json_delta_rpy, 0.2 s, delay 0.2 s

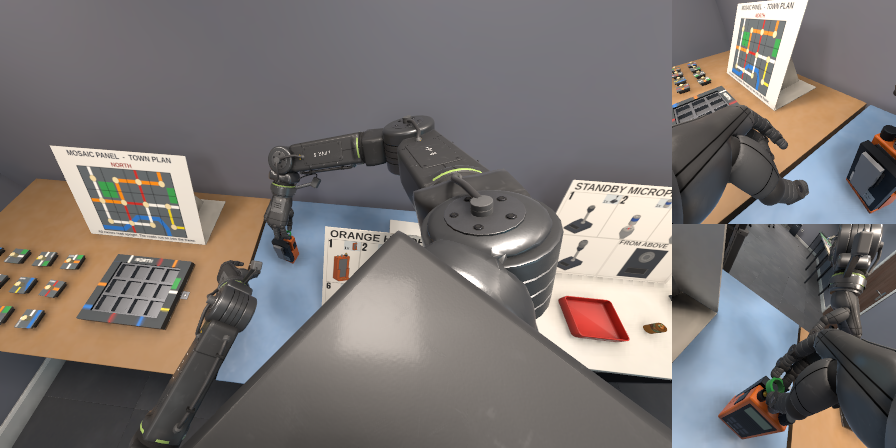R 446 -203 154, -4 3 -100, -45 89 4, 12, tips 13 26 104, 21 51 105, 5 51 105, -9 36 47, -19 35 43. L 439 -64 141, 17 -52 -84, -94 -33 2, 26, tips 13 -13 104, 13 -66 105, 5 -36 62, -8 -34 55, -18 -33 50. Base. Head -45 57. Camera 103 -51 739, 38 -39 -84, -71 -70 0

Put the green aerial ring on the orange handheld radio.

{"right": {"position": {"x": 0.8, "y": 0.3, "z": -4.9}, "grip": 0.00}}
